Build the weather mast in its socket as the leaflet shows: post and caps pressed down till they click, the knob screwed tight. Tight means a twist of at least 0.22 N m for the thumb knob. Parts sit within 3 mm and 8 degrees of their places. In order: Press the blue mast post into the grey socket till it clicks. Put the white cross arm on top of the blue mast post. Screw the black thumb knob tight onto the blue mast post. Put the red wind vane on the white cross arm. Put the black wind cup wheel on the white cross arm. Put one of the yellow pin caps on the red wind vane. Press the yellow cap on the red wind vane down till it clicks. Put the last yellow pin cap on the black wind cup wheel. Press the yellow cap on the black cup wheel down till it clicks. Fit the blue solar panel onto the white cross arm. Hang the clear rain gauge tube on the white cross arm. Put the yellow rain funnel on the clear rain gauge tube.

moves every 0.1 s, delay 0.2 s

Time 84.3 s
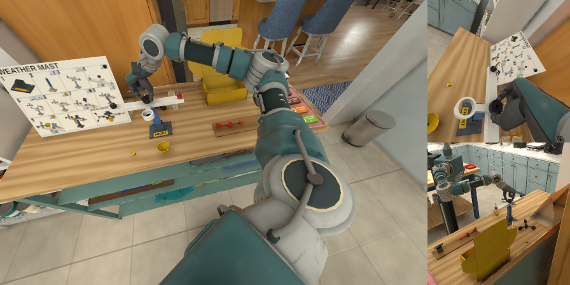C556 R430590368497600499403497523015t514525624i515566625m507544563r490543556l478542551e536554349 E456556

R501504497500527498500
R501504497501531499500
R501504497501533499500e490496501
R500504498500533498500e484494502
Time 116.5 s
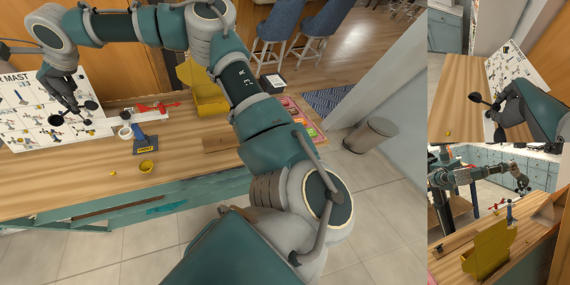C556 R386574337491597477406500534008t515529625i516560626m507544566r490542559l479541554e498528341 E456556

R500504499
R500505498
R500505498
R500505498
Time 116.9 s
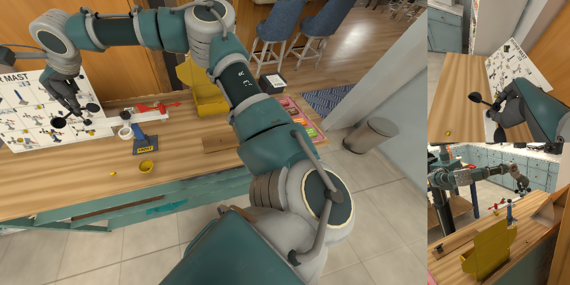C556 R386576337491597476406500534008t515529625i516560626m507544566r490542559l479541554e498529341 E456556

R500504499
R501504499
R501505498
R500505498
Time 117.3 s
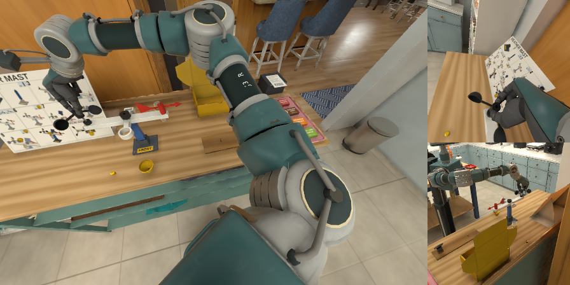C556 R387579337491597477406500534008t515529625i516560626m507544566r490542559l479541554e498530341 E456556

R500505498
R500505498
R500505498
R500504498
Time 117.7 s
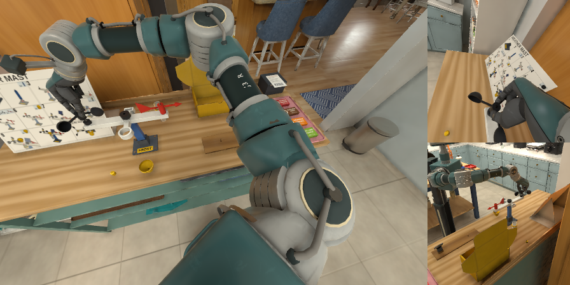C556 R387581337491597476406500534008t515529625i516560626m507544566r490542559l479541554e498531342 E456556

R500504498
R500505498e499501500
R500505499e499501500
R500504499e498502500
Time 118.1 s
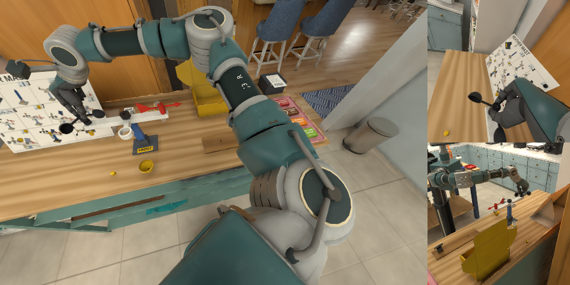C556 R387584337491597476406500534008t515529625i516560626m507544566r490542559l479541554e498532342 E456556

R500503498
R500499498t500507498
Rt500508498
Rm500501499l500500499
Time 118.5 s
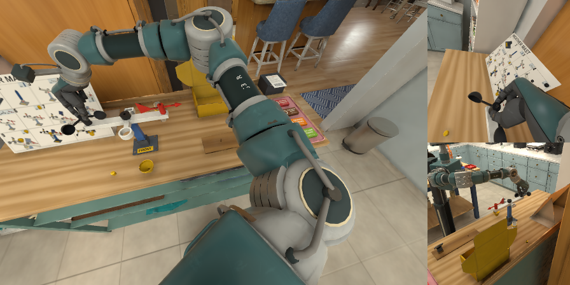C556 R386584337491597476406499534008t516529625i516560626m507544566r490542559l479541554e498532342 E456556

Rr499500499
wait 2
Rt501507498m500500499
R500499498t500503499i500498499
Rt500499500i500501500m500500501
R500497498t500499500i500501500m500500501
R501490500t500498500i500502500
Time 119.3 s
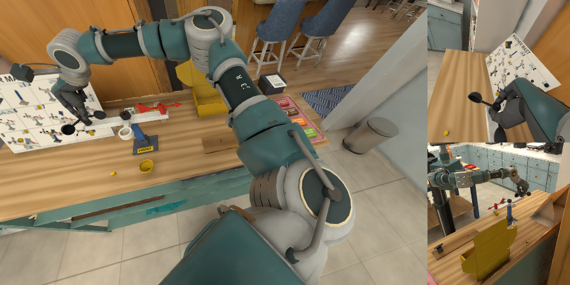C556 R386584337491597476406500534010t515528624i516561625m507545565r490542558l478541553e498532342 E456556

R502482502t501500500i500501500
R503480501501501500500t500498500i499502500
R505484498502501499500t500493500i500509500m500500502r500500502l500500502
R509489489503502498500t500494500m500501503l500500503
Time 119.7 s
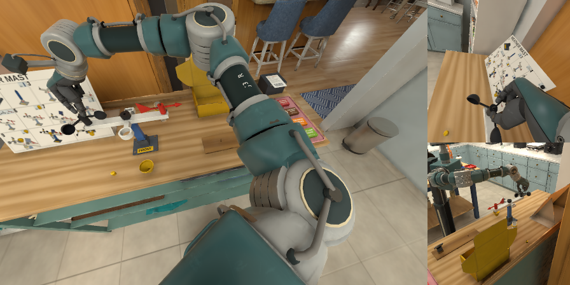C556 R387578338491597477406499535012t515527624i516563626m507545566r490542558l478541553e499530342 E456556

R513494480503503498500t500497500i500507500m500499506r501497504l500500503
R518501470504503498500r501498504l500500503e512484499
R521509463504503498500m500499504e511484498
R519520460503503498500m499500503r500500502e505489498
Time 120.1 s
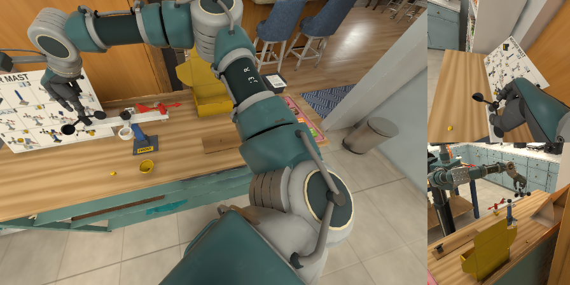C556 R393576331492598482407500538021t515521624i516572626m507544572r490539562l478540556e503523341 E456556

R515530463503502499500r500501503l501499502e498496498
R508539468503502499500m500500501
R503544474503503498500
R498548481503503498500
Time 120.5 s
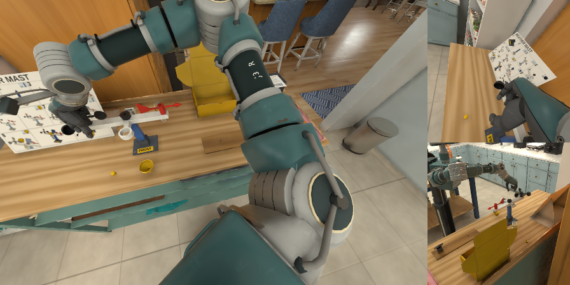C556 R399588316493599487409499541021t515522624i515572626m506544574r491540566l479540559e502521340 E456556

R494549486504503498500
R492548489505503498500e472522494
R491544490506504499500e472521492
R494538492506504499500e476520492
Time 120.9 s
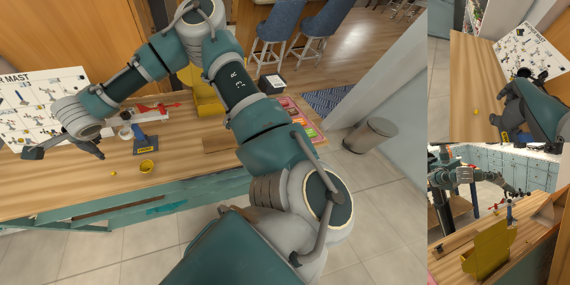C556 R397609309496600492410500544021t515522624i515572626m506544574r491540566l479539559e491529338 E456556

R496532493505504498500
R498524496504503499500
R499517497503502500500
R501509498502501500500
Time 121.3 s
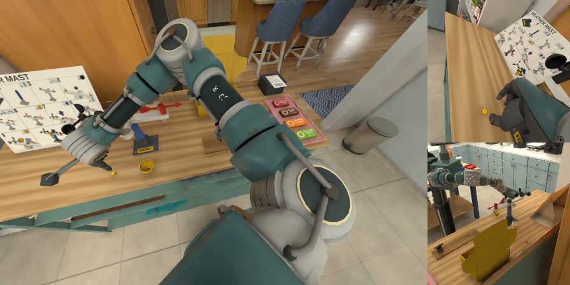C556 R396623307498600499413499549021t515522624i515572626m506544574r491540566l479539559e483537336 E456556

R501503499
hold
hold
hold
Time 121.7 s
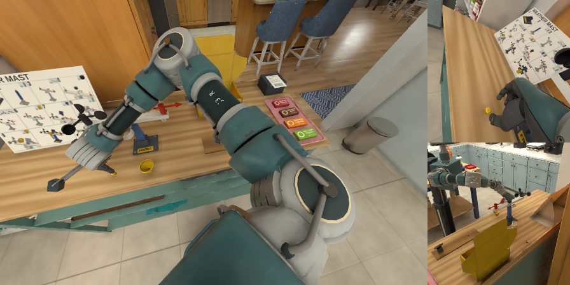C556 R396625307498600500413498550021t515522624i515572626m506544574r491540566l479539559e482539335 E456556

hold
hold
R500500499
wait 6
R501509497
R502519496499500500500t500503500i500497500
R501522497t500505500i500495500e496514499
R500517498t500505500i500494500
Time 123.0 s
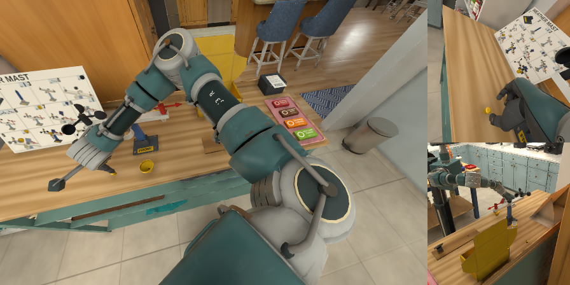C556 R396628307498600500413498550021t515522624i515572626m506544574r491540566l479539559e481542335 E456556

R500509498t500505500i500494500
Rt500504500i500494500
Rt500505500i500494500
Rt499505500i500494500
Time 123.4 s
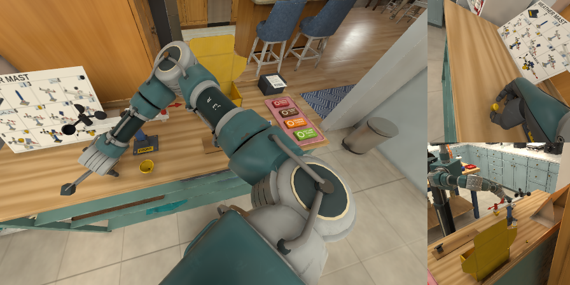C556 R396634306498600499413498550012t515527625i516565626m506544574r491540566l479539559e481545335 E456556

Rt499505500i500494500
Rt500505500i501494500
Rt501503499i501496499
Rt501508498i501492497m500500498r499500498l500500499
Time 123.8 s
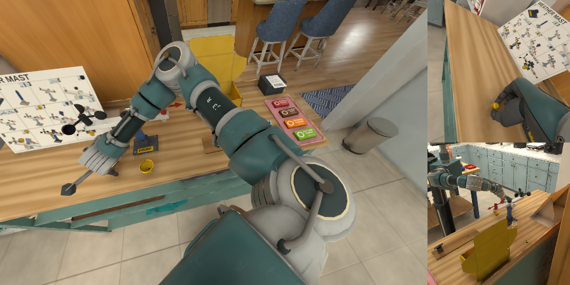C556 R396634306498600499413498550005t515531625i515559626m506544574r491540566l479539559e481545335 E456556

Rt501512496i502488495m500500497r499500497l500500497
Rt501513496m500500497l501500497
Rt501514496i502488496m500500497r500500497
Rt501509498i501492498m500500497r500500497l501501498
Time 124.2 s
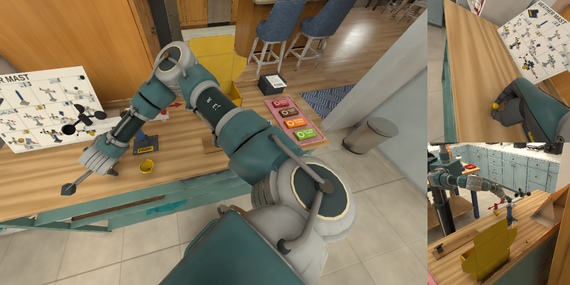C556 R396634306498600499413498550003t515532625i516557625m507544572r490540564l478540557e481545335 E456556

R500498499t501506499i501495499m500500497l500500498
R500489499m500500497r500501497l500500498
R501477499t501507498i501494498m500500497l500501498
R506464501l500501499e510474503
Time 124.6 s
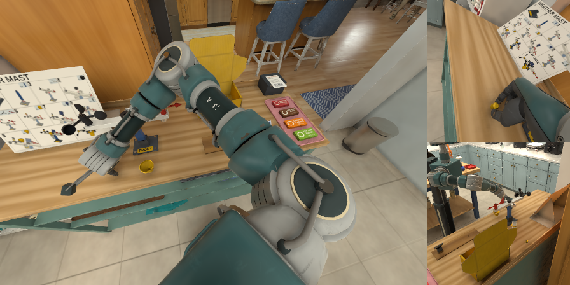C556 R396634306498600499413499550004t515532625i516558626m507544568r490540561l479540555e481544335 E456556

R511455505e517468505
R516450508500501499500e525465507
R519450510499501499500i501493498m500500501e529467507
R521451512e534469507
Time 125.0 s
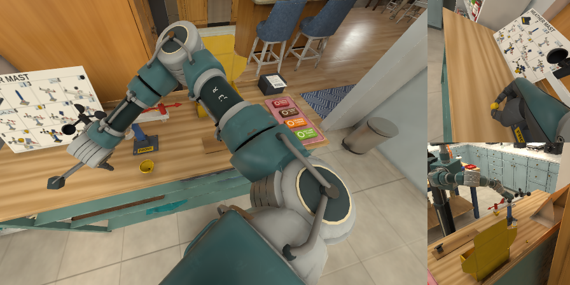C556 R399618308497600500414498550004t515532625i516558626m507544566r490541559l478541553e488531337 E456556

R524453514t501508498i501492498m499500500r500501500e538473507
R528456516t501510497i501491497m500500498r500501499l500500499e542477506
R530459518499500499500t501511497i501489496r500501498e544481505
R533463521t502512497i502488496m500501497l500501498e548486505
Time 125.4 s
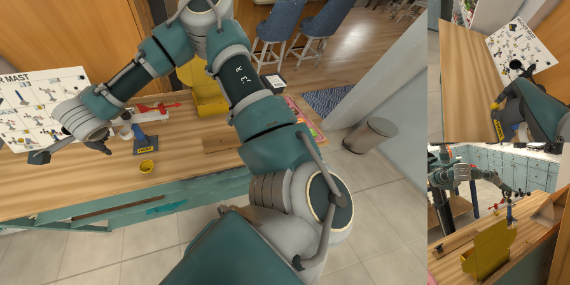C556 R409597315498600499414498551004t515532625i516558626m506544567r490542559l478541553e505519340 E456556

R536467524t502513496i502488496r500501498e550492504
R538474526499500499500t501510497i501492497e552498504
R540479528t501508498i501493498e552504502
R540485530499500498500t501507498i501494498e551510501
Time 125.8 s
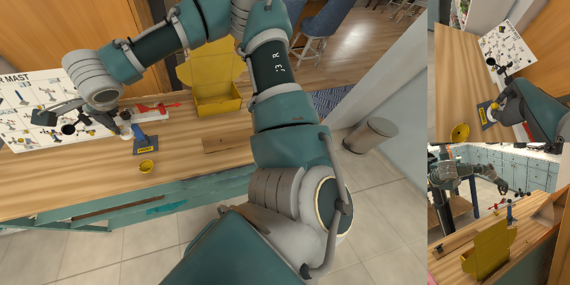C556 R424581326498600499414499551003t516533625i516557626m506545564r490543557l478542551e526515342 E456556

R540490530t501506498m500499502r500499501l501499501e548514499
R535493529r500499502l501499502e542515498
R530496526500500499500m500499502e534513497
R523497521
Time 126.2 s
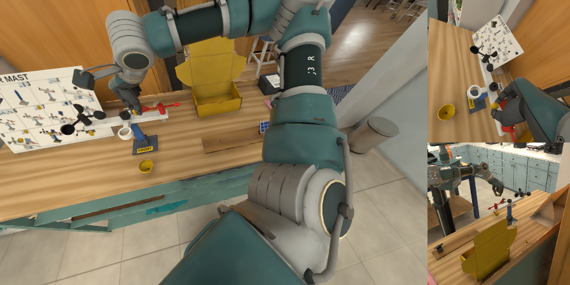C556 R440575340500600498414501551004t516532624i516558626m506544564r490542557l478541552e546519342 E456556

R516497516500501499500
R509501510500501499500
R504506504
R501506500500500499500
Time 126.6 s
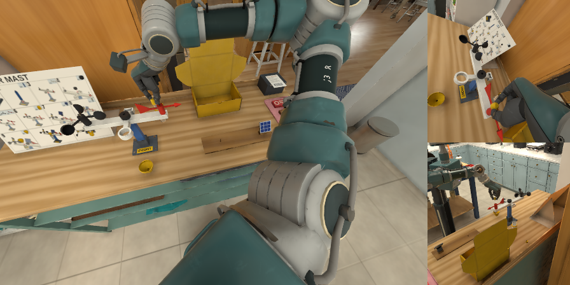C556 R449574349501600498415502552004t516532624i516558626m506544566r490542558l479541553e554523341 E456556

hold
hold
hold
hold
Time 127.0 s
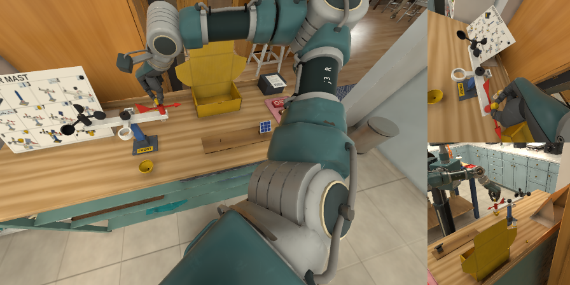C556 R450576350502600498415503552004t516532624i516558626m506544566r490542558l479541553e554524341 E456556

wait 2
R500499500
R500499502501500500500
R499500503502500501500
R499501504503500501500
R500502502
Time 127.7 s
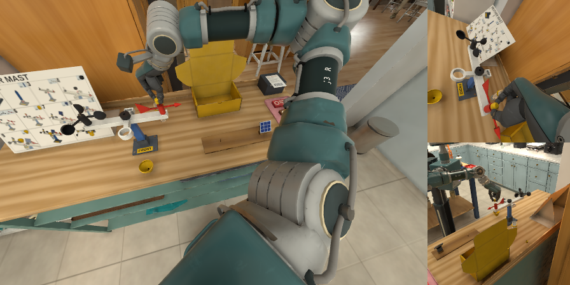C556 R450576351502600499415502552004t516532624i516558626m506544566r490542558l479541553e554524341 E456556

R500503500
R500503499
R500504499
R500504498
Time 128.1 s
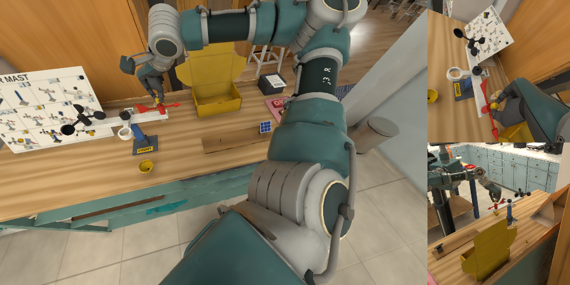C556 R450577352501600501415501552004t516532624i516558626m506544566r490542558l479541553e554525341 E456556

R500504498
R500504498
R500504498
R500503499
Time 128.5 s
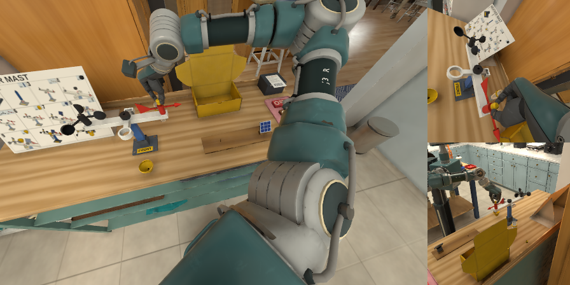C556 R450579352501600501415501552004t516532624i516558626m506544566r490542558l479541553e554525341 E456556

hold
hold
Rt500507498i501493498m500500501r500500501
Rt500504499i501497499
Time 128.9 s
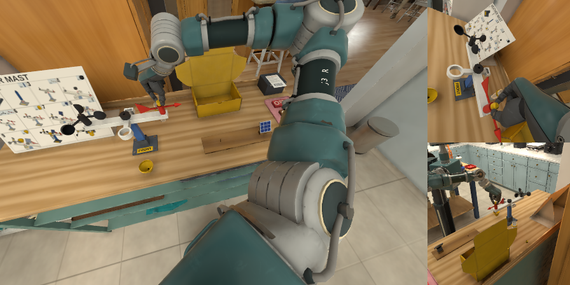C556 R450580353501600501415501552003t516532624i516558626m506544566r490542559l479541553e554526342 E456556

R500499498t500499500i500501500m500500499r500500499
Rm500500499r500500499
Rt500498500i499501500
R500498498t500498500i499502500
R500496498t500497500i499504500
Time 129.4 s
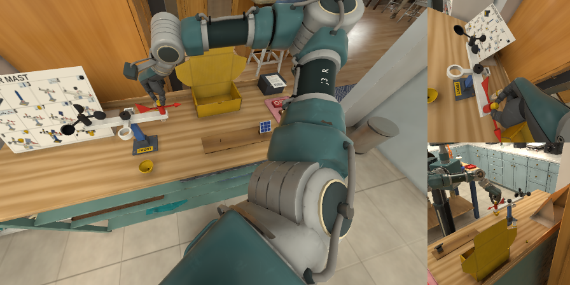C556 R450580352501600501415501552006t516531624i516559626m506544565r490542558l479541553e554526342 E456556

R500494498t500497500i499505500m500500501r500500501l500500501
R500493499t500499500i500505500m500500502r500499504l500499502
R500493499t500503500i501497500m500500509r500498507l500498506
R499494497t500506500i501494500r500499506
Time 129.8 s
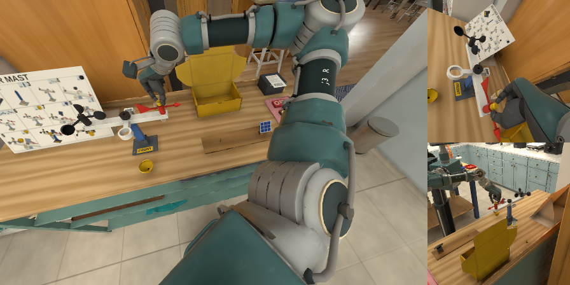C556 R450578352501600501415501552011t515528624i515563626m506544566r490542559l479541554e554525341 E456556

R498494496
R498494496t499505500i500494500
R499496497t499504500i500494500
Rt500504500i501494500
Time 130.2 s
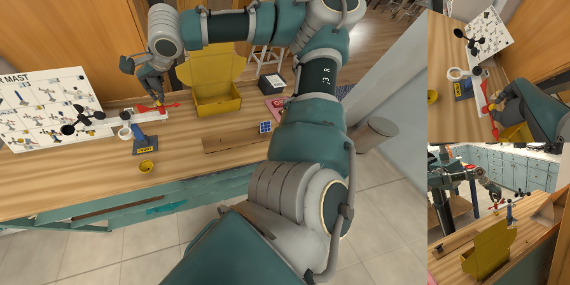C556 R450576352501600501415501552003t515533624i516558626m506544574r490540566l478539559e554524341 E456556

Rt500504500i501495499
R500500498t500505500
R500502498t500505500
R500504498t500505500i500499500
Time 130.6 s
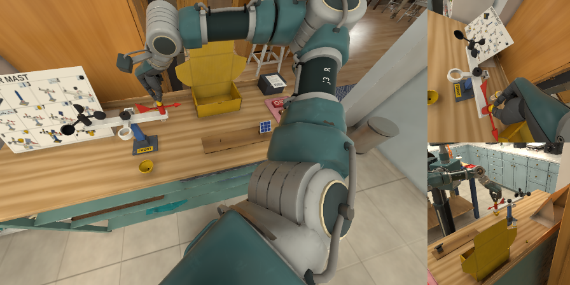C556 R449576352501600501415501552000t515538624i517552626m506544574r490540566l478539559e554524341 E456556

R500505499t501504499i501495499m500500499
R500507499t501511496i502488496m500500497r500500498l501501498
R500509499t502517493i503482493r500500497
R500511499m500500497l501501497
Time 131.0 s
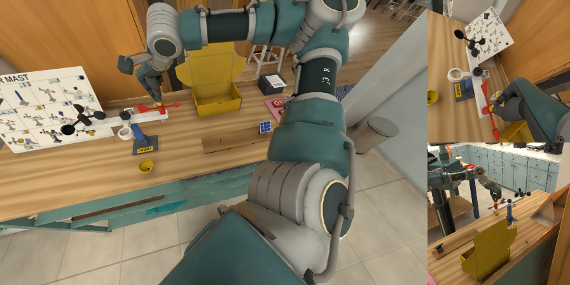C556 R449576352501600501415500552000t515540625i517551626m506544574r490540566l478539559e554525342 E456556

R500512499t501510497i501492497m500500497r500500497
R501514499t502507499i501497499m500500497l500500498e501502500
R501517499t501506499m500500499
R501519499t501504499i500499500m500500501r500500501l500500501
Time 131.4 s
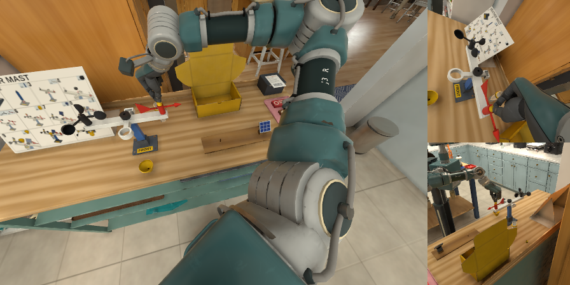C556 R449577352500600501415499552000t514540624i517549625m506544570r490541562l479540556e553525342 E456556

R501522500i500499500m500500503r500500503l500500503
R500524500t503513496i502486495m500500499r500501500l500501500
R498501501500500499500t503509497i502489496r499501498l500500499
R499501501499500499500t503509498
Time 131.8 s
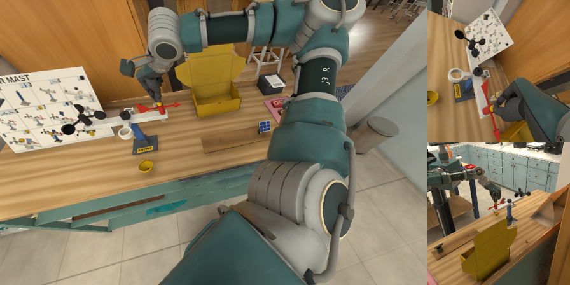C556 R448577353499600502415498552000t513541624i517551626m506544571r490540563l479540557e553525343 E456556

Rt502502500i500499500m500500501r500499500l500499500
Rt502511497i501492497m500500502r500500502l501500501
Rt502511497m500500501r500500501
hold
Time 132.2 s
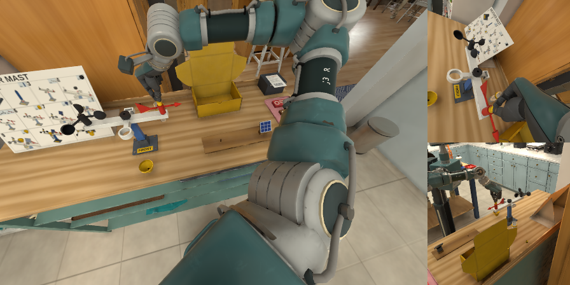C556 R449576352500600501415499552000t513539625i517550625m506544569r490541562l478540556e554525341 E456556

R501502498500500499500m500500499r500500499l500500499
R502496498
R502488500t502503499i500501500
R501487505501498500500t502499500i499506502m500500501r500500501l500500501
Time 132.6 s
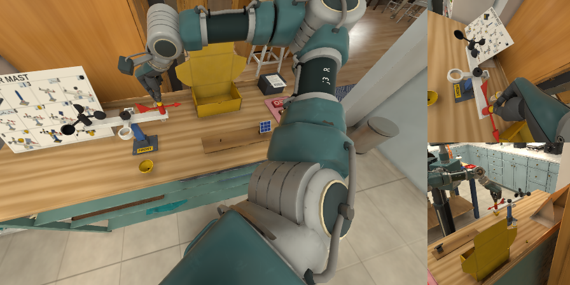C556 R449576352501600501415500552000t513540625i517549625m506544569r490541562l479540556e554524341 E456556

R499493511502496500500t502490500i498515502m500500503r500500502l500500502
R496504521504493501500t501484499i498520500m500500505l501499503
R492513531506490502500t501485499i499518499r500500502e499507503
R489521538508487502500r500500502l500500502
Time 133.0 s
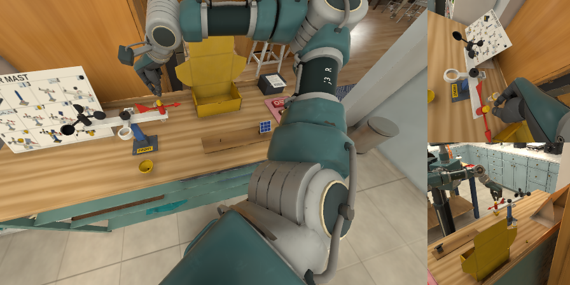C556 R449573358500600504412498547006t515531625i515561628m506544572r490541563l479540558e554525342 E456556

R485525540510485502500l500500501
R483529540511484501500r500500501
R482531539512484501500
R481534536512484500500e476515509
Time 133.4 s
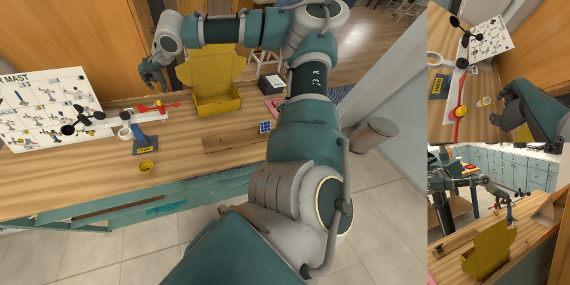C556 R443584375496598517404492526020t515522624i515571625m506544574r490541565l479539559e549530344 E456556

R481536533512484500500e473518509
R481539530512484499500e473523508
R482542528512485499500e473529507
R483543524511485498500e473532505
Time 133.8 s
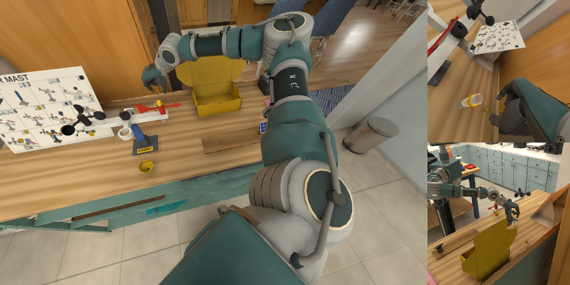C556 R434600391492594532400491502021t515522624i515572625m506544574r490541566l479539559e538537348 E456556

R485543521511486498500e472534504
R487539516510488498500e475534501
R490534512509490498500
R494526508507493498500
